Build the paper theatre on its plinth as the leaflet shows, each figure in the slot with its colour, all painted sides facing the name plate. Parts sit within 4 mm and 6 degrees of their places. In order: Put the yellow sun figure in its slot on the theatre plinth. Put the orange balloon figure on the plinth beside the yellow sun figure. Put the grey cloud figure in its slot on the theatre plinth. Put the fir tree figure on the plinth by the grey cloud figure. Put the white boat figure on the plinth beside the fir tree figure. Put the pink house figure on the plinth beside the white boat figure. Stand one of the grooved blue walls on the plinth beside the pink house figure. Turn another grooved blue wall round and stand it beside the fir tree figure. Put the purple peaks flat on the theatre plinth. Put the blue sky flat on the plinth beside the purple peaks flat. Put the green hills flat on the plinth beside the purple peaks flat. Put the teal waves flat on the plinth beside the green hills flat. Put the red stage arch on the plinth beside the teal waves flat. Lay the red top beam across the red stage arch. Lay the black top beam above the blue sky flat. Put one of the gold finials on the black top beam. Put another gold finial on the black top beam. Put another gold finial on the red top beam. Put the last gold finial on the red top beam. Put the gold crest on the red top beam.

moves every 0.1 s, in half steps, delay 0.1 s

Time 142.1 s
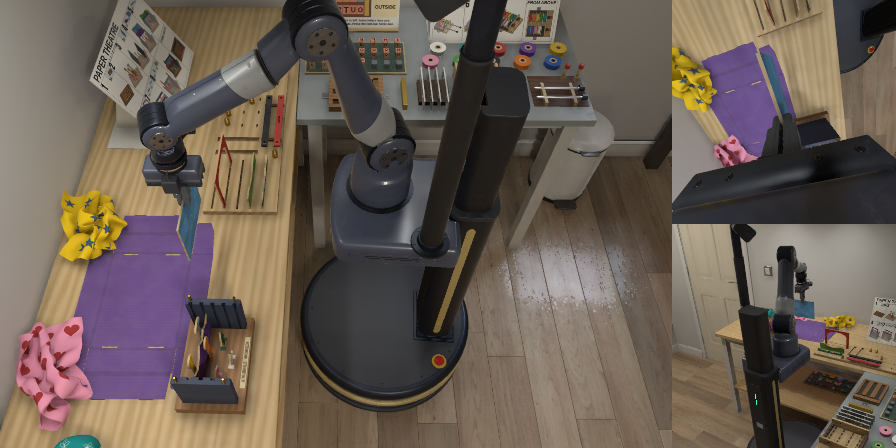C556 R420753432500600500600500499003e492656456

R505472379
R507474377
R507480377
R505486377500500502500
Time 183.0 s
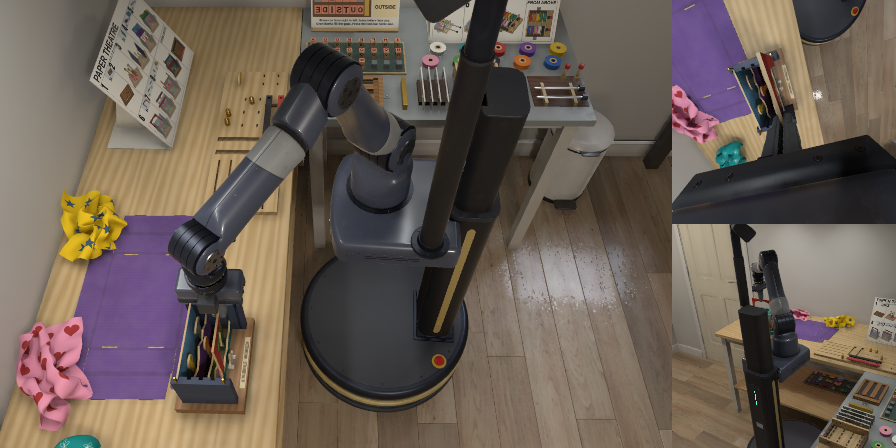C556 R446751369498600501600502498003e497662430

hold
R500500504
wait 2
R502498502
hold
R502498504
hold
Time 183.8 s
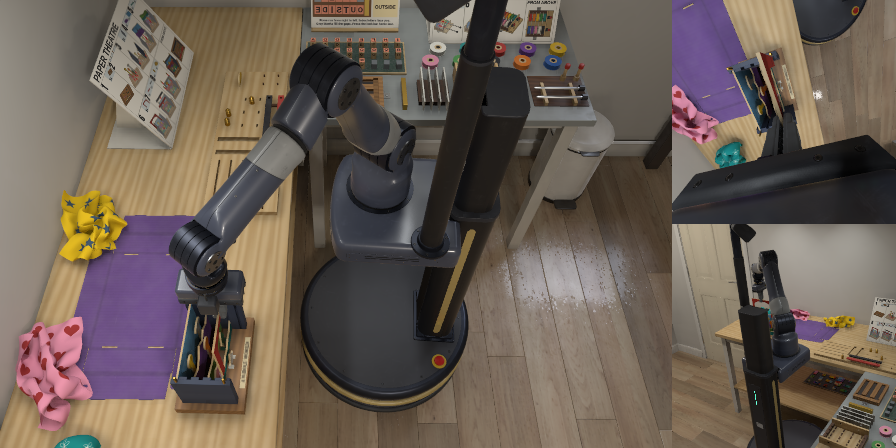C556 R446752369498600501600502498003e497663430

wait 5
R500500502
R500504504
R498508504
R500508502
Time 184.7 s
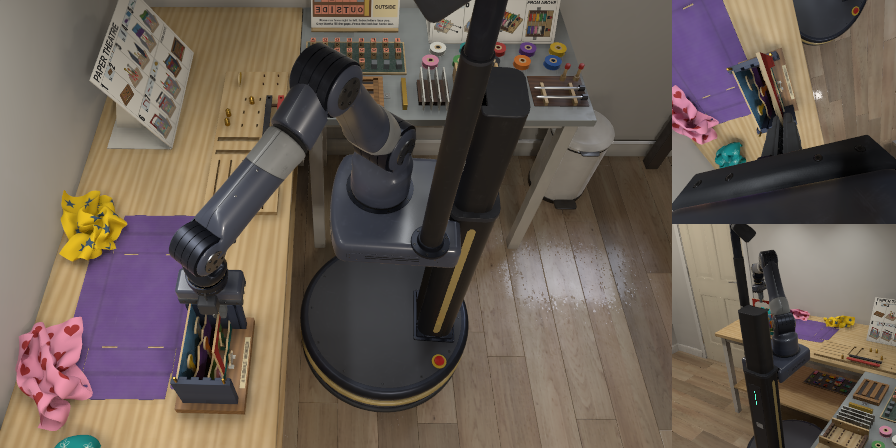C556 R446752369498600501600502498003e497663430

R500508502
R500508502
R500508502
R500508502
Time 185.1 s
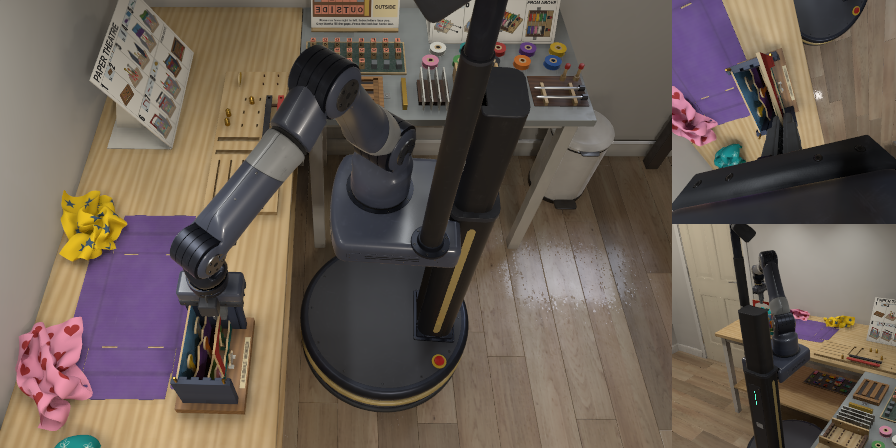C556 R446755369498600501600502498003e496663429

R500508502
R502508502
R502508502
R500508502
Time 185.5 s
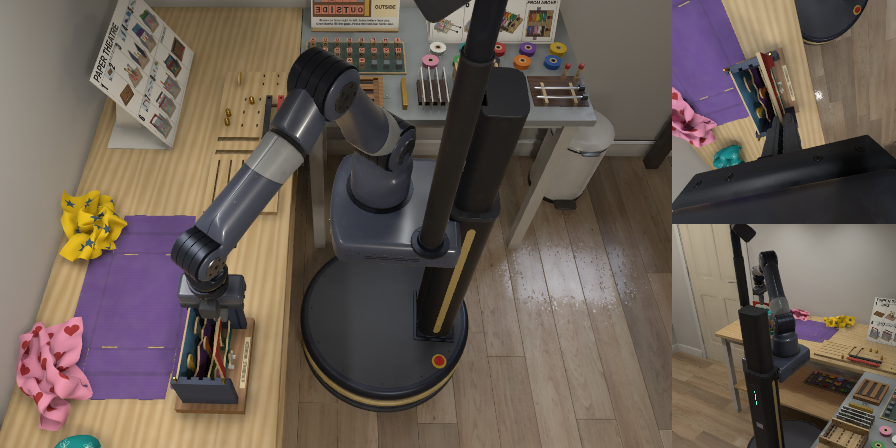C556 R446757369498600501600502498003e496664429

R500508502
R500508502
R502508504
R502508504
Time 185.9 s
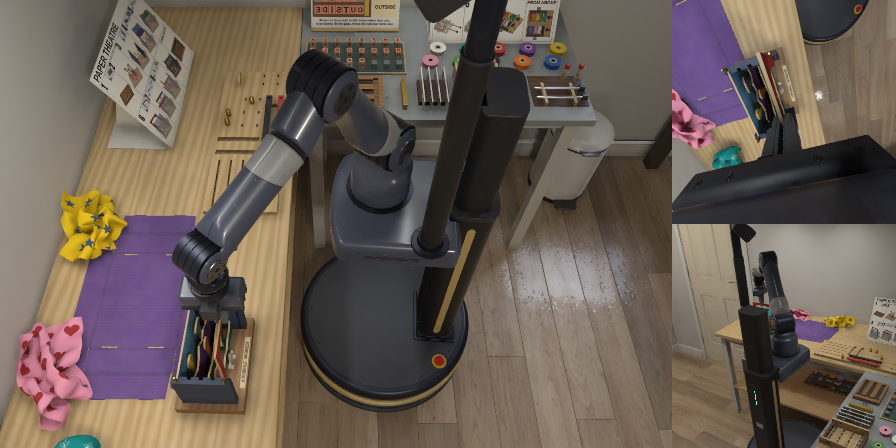C556 R445759369498600501600502498003e495664428

R500508502
R500508500
R500506502
hold
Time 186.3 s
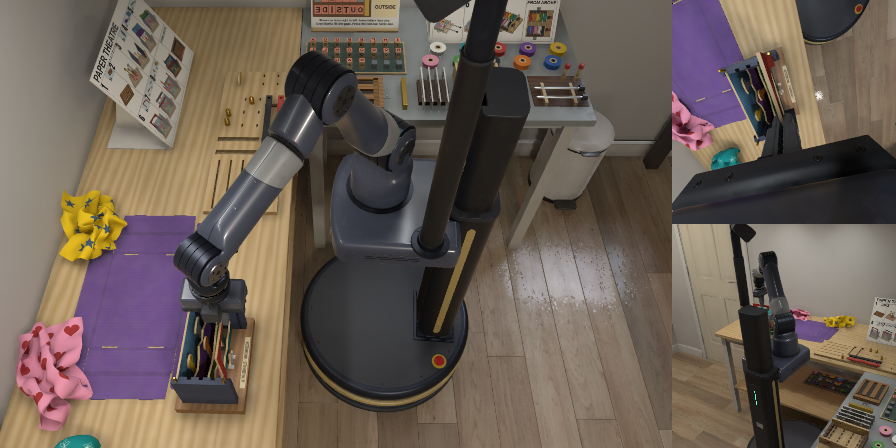C556 R445761369498600501600502498003e495665428

hold
hold
R500512502
R500528502
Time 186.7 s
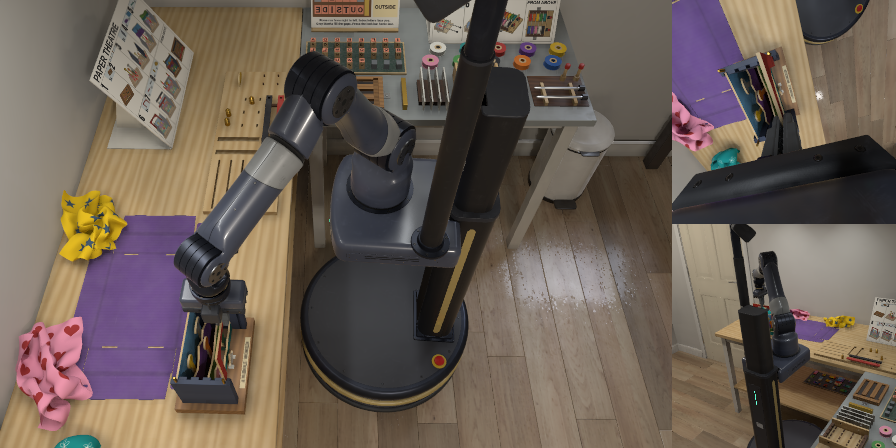C556 R445762369498600501600502498003e495665428

R500546502
R500556502
R500558502
R500558502
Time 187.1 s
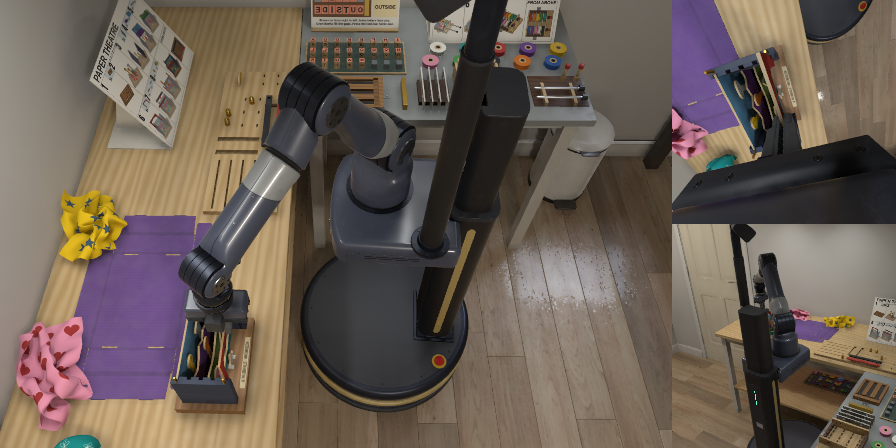C556 R445773369499600501600501498003e492668425

R500558502
R500556502
R500544502
R500532502
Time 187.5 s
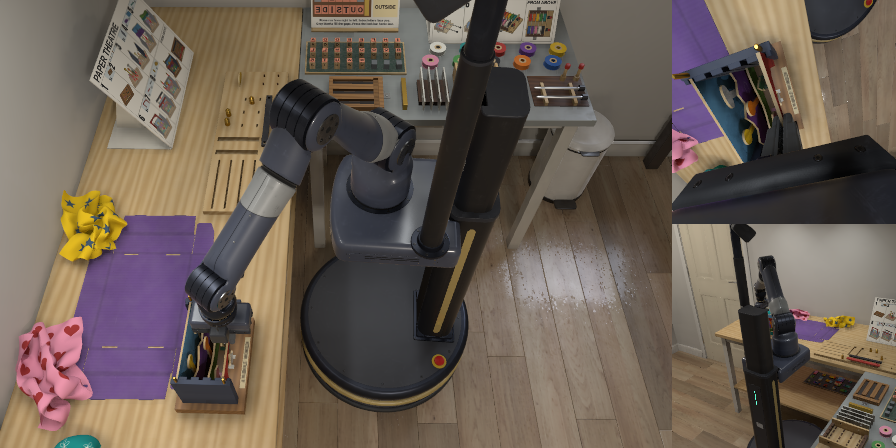C556 R445785369499600501600501498003e488672420

R502520504
R500510502
R500504502
hold
